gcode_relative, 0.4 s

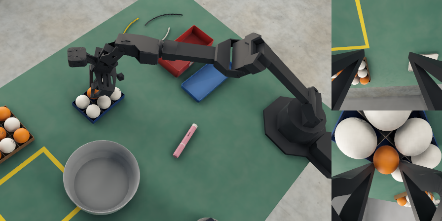R 520 -22 837, 13 37 -92, -84 53 9, 35. L 395 439 965, 4 0 -100, 4 100 0, 66. Camera 50 303 1764, 27 -43 -86, -65 -74 16

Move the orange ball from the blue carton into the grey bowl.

T1 G91 G1 X-7.3 Y-1.2 Z46.8 A0.0 B0.0 C0.0 S34.5
